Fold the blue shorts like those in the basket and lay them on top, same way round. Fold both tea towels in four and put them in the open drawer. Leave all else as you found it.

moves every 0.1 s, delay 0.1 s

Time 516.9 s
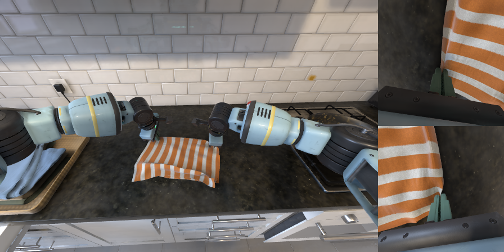C542 R529622356500596530513471595002e593563298 L463622365508596528486529405003e403551300 E500542

R500489501 L500489501498499500500
R500490501498500500500 L500489500
R500489501498499501500 L500487500498500499490
R500487501498499501500 L500487500497500499500
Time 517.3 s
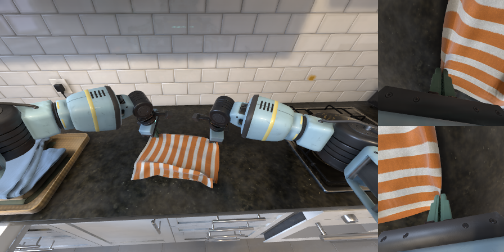C542 R528617357499596527512473596002e592561299 L464617365509596526487527404003e403549300 E500542

R500485501498499501500 L499486500497499499500
R500483501498499502500 L500483500498499499500
R500481501498498502500 L500481499498499499500
R500478502498498502500 L500478499497499499500
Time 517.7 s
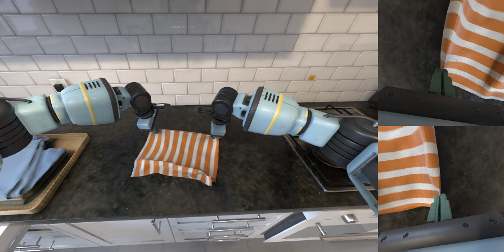C542 R528609357496597524511476596002e593558299 L463609365510597522489523403003e403546300 E500542

R500476502497498502500 L499476499497499498500
R500475502497499502500 L500475500498499498500e500487499
R500474503498499502500 L500473500498499499500e501485499
R500473503498498502500 L500473499497499499500e501488499
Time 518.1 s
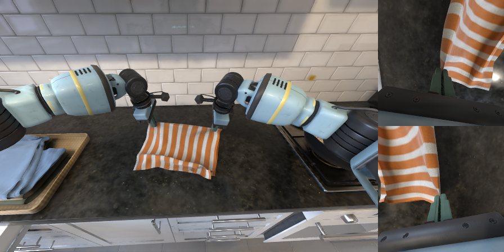C542 R529598359493597521510480597002e593553300 L463598365512597519491520403003e403541300 E500542

R500474503498498502500 L500474499497499498500e501489499
R500473503498498502500 L499474500497499498500
R500474503499498502500 L499474500498498498500
R500476504499498502500 L500476499
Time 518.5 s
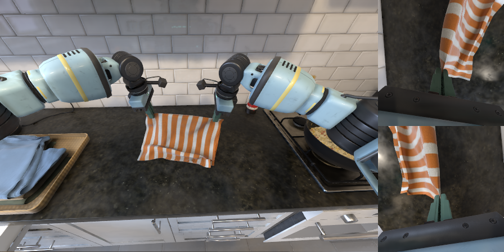C542 R529587360489598518507482598002e592548300 L463587365514598515493516402003e404536299 E500542

R500475505500497502500 L499475500500498499500
R500475505500497501500e497485501 L500475500500497498500
R500475505500497501500e496485501 L499475500500497498500
R499475506500497502500e494487501 L499475500500498498500
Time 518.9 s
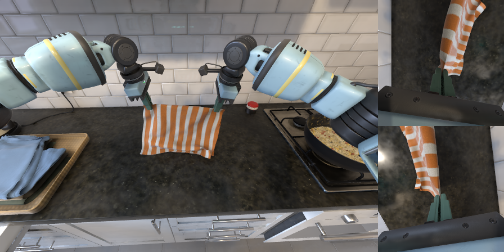C542 R529576361486597517503483598002e590542300 L463576364516597516497516401003e403532298 E500542

R499473507500497502500 L499473500500498498500
R499475507500497502500 L499475500500497498500
R499475507500497502500 L499475500500497498500
R499474507500497502500 L500474500500498498500e503487498
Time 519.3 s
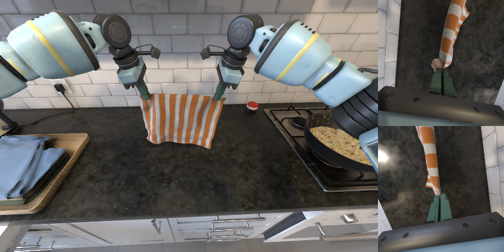C542 R528565365482597517499483599002e586537301 L462564364518597517501517401003e404527298 E500542

R499474507500497502500 L499474500500498498500e503485497
R499476507501497501500 L499476500500498499500
R500485505 L499484500500498499500
R500495501500500500500
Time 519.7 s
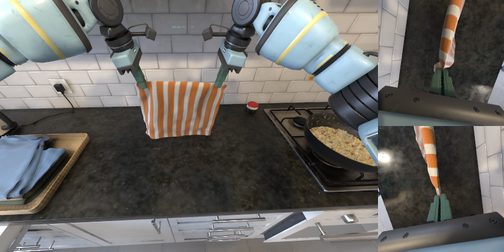C542 R528555367479596517496482598002e582531301 L462555364520596517504517402003e405522297 E500542

hold
hold
hold
hold
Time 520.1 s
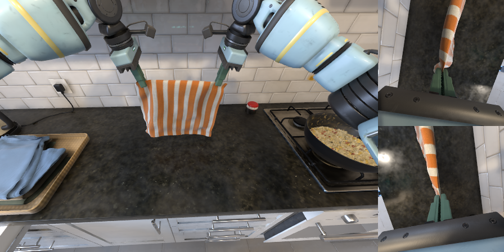C542 R528555367479596516496483598002e582531301 L462555364520596517504517401003e405522297 E500542

hold
hold
hold
hold
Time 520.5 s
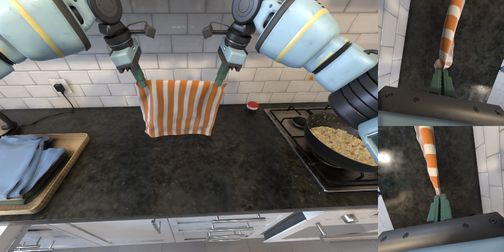C542 R528555367479596516496483598002e582531301 L462555364520596517504517401003e405522297 E500542

hold
hold
hold
hold
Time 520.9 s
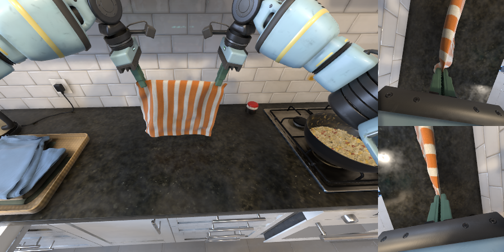C542 R528555367479596516496483598002e582531301 L462555364520596517504517401003e405522297 E500542

hold
hold
hold
hold
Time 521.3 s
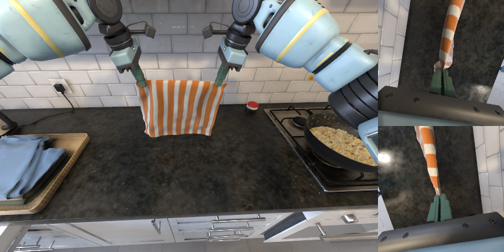C542 R528555367479596516496483598002e582531301 L462555364520596517504517401003e405522297 E500542

hold
hold
hold
hold
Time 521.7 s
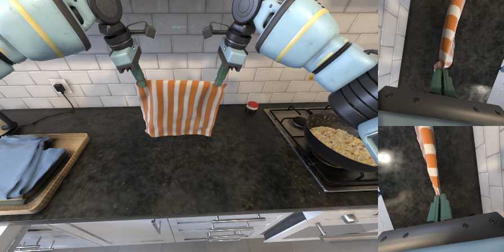C542 R528555367479596516496483598002e582531301 L462555364520596517504517401003e405522297 E500542

hold
hold
hold
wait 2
R492500507501497501500 L494502497502498501500
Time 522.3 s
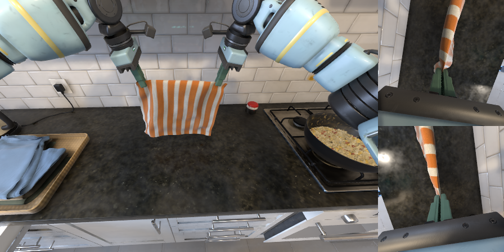C542 R528555367479596516496483598002e582531301 L462555364520596517504517401003e405522297 E500542

R484500513503495502500 L488503495503495502500
R480500513504494502500 L485504494503494501500
R482500512504494501500 L486504494503494501500
R484500511503494502500 L488504495503494502500
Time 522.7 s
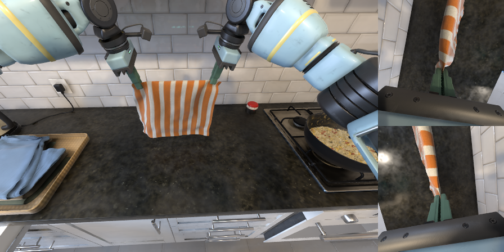C542 R521555372476595518489479597002e574531303 L457556362517596522510521403003e398523293 E500542

R485500511503494502500 L490504495504494502500
R486501510504494502500 L490505495504494502500
R487500508504494502500 L490506495503494501500
R489500507504494502500 L491506496503494501500
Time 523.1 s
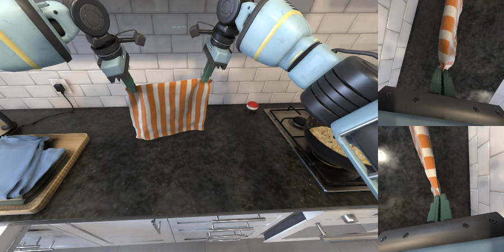C542 R515555376471594521481473595002e567531303 L452558360512595529518527405003e393523290 E500542

R490501506504494502500 L493506496503494502500
R492501505503494502500 L495506496503494502500
R494501504503495502500 L495507497504494502500
R495501503504495502500 L495507497504494502500
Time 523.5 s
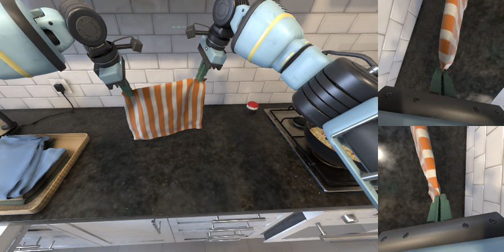C542 R511555379467592522474468591002e565532304 L449561359507594535526532409003e390524288 E500542

R497502502503494501500 L497507497503495501500e496498496
R499503500502496501500 L499507498502497501500
R500505499501499500500 L499508498
R501509498 L500510497
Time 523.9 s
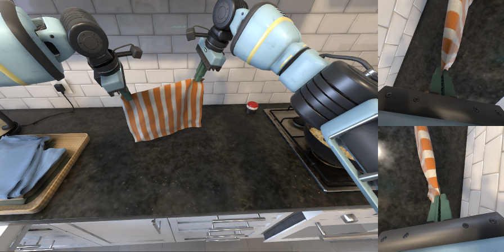C542 R510557380464590524469464588002e567534304 L448565358503592539531536412003e388525288 E500542

R501509497 L501509498
R501510497500500499500 L501509498
R502511497e510504500 L502509497
R502510496500501499500 L502509496
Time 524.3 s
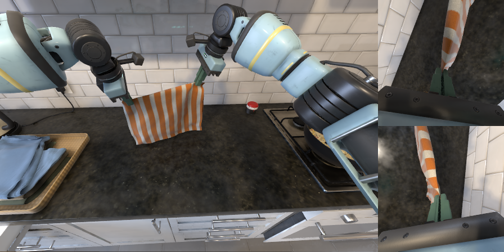C542 R510561379465591524468464588002e570536304 L449569357503592539531536412003e387526288 E500542

R502509495 L501509495
R502507494501500499500 L502507494
R502509493501500498500 L502509493
R503509493 L502510493
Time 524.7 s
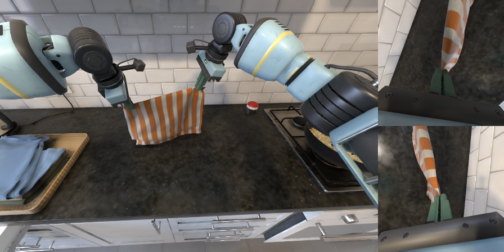C542 R511565376467591525469464588002e575538304 L450572354503592539531536412003e386528287 E500542

R503508493500501499500 L502509493
R502505495 L502505495
hold
hold
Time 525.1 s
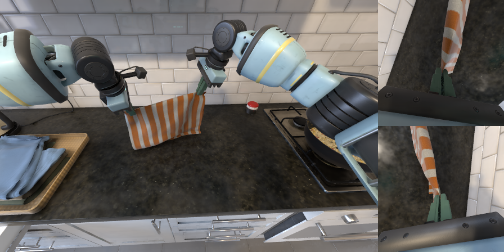C542 R512567373468591526469464588002e577540304 L450575352502592539531536412003e386529287 E500542

hold
hold
hold
hold
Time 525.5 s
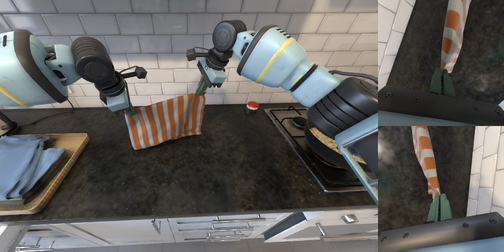C542 R512567374468591526469464588002e577540304 L450575352503592539531536412003e386529287 E500542

hold
hold
hold
hold
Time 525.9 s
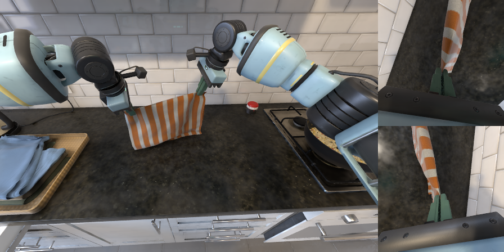C542 R512567374468591526469464588002e577540304 L450575352503592539531536412003e386529287 E500542

hold
hold
R497492507500497500500 L501500501500498499500
R494484512500495501500 L502499501500496499500e503495501
